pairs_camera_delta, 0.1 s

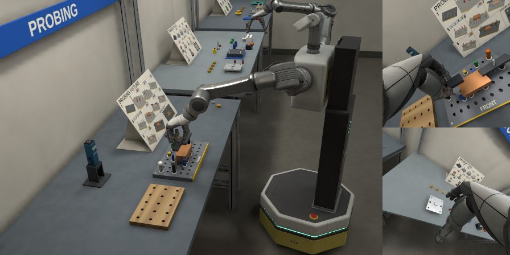R 430 -633 2544, 5 87 48, -89 -18 43, 104, tips 9 -10 133, 25 112 135, 7 113 135, -11 113 131. L -54 59 1670, 6 87 49, 96 8 -26, 19, tips 16 -32 134, 26 -67 135, 7 -68 135, -11 -47 60. Base. Camera 1000, -5 -87 -48

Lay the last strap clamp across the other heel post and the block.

R: position x=+0 y=+0 z=+0 | L: position x=-15 y=+22 z=-12 rotation rx=-0.4 ry=-0.2 rz=+0.1 grip=-14 thumb thumb_x=+0 thumb_y=-19 thumb_z=-6 index index_x=-1 index_y=+8 index_z=-3 middle middle_x=-1 middle_y=+10 middle_z=-4 ring ring_x=+0 ring_y=+0 ring_z=+0 | base forward=+0 left=+0 turn_left=+0.0
